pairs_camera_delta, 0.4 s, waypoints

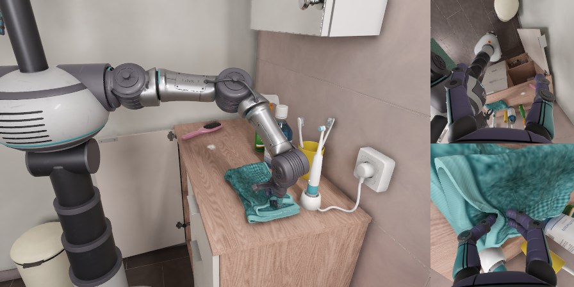R 153 144 709, -4 55 83, -27 -81 53, 14, tips 0 -14 96, 8 10 97, -8 12 96. L -575 -327 760, 1 90 43, 25 -42 87, 83, tips 0 50 96, 8 -49 97, -8 -49 97. Camera 1290, -1 -90 -43

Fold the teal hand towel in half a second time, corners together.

R: position x=+1 y=+5 z=-2 grip=-12 thumb thumb_x=+0 thumb_y=+6 thumb_z=+0 index index_x=+0 index_y=-7 index_z=+0 middle middle_x=+0 middle_y=-6 middle_z=+0 | L: position x=+0 y=+0 z=+0
